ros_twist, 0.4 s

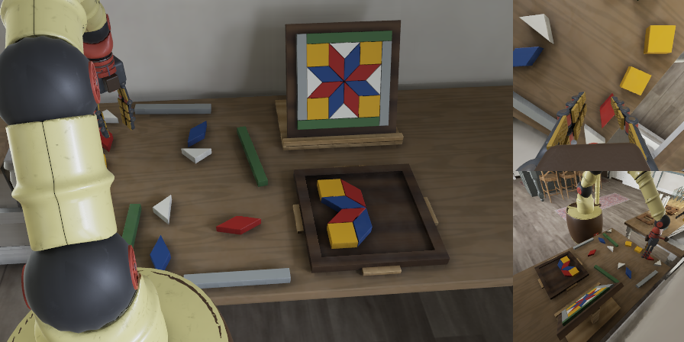R 703 100 72, -1 -1 -100, -60 80 0, 53. Base. Camera -317 -177 870, 72 -6 -70, -8 -100 0

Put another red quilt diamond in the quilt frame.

twist: {linear: {x: 0.040, y: 0.091, z: -0.009}, angular: {x: 0.00, y: 0.01, z: 0.14}}
gripper: {position: 0.053}
cmd_vel: {linear: {x: 0.000, y: 0.000}, angular: {z: 0.000}}
